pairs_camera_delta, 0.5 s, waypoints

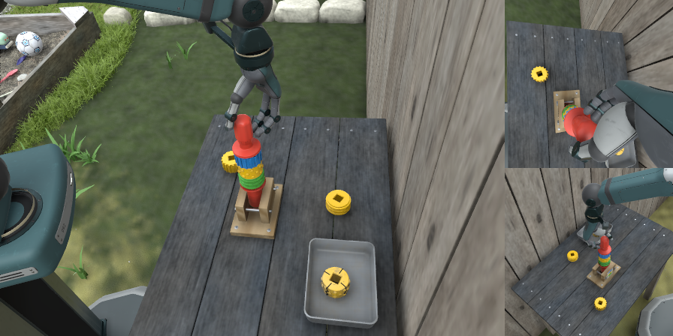R -16 -80 763, -40 83 39, 74 4 67, 49, tips 15 15 124, 21 78 125, 4 79 125. Camera 1533, -12 -68 -72

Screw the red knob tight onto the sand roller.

position x=-4 y=+0 z=+0 rotation rx=-8.2 ry=-46.2 rz=-47.9 grip=-1 thumb thumb_x=+0 thumb_y=+0 thumb_z=+0 index index_x=+0 index_y=+0 index_z=+0 middle middle_x=+0 middle_y=-1 middle_z=+0
